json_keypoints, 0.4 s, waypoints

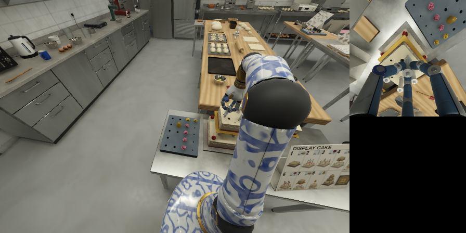R 518 -40 333, 0 1 -100, 93 36 0, 10, tips 0 -13 146, 12 6 146, -11 7 146. Base. Camera 16 165 801, 64 12 -76, 18 -98 0
{"arm": {"points": [518.3, -40.8, 453.1, 504.0, -45.2, 333.1, 532.4, -34.2, 333.2], "thumb": [0.0, -13.1, 145.9], "index": [11.9, 6.4, 146.0], "middle": [-11.3, 6.6, 146.2]}, "base": [0.0, 0.0, 0.000]}

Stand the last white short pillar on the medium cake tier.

{"arm": {"points": [526.1, -71.8, 450.0, 516.3, -75.1, 330.1, 534.8, -67.6, 330.0], "thumb": [0.0, 5.1, 135.5], "index": [-11.1, -6.8, 129.7], "middle": [12.1, -6.9, 130.0]}, "base": [0.3, 0.4, 0.000]}
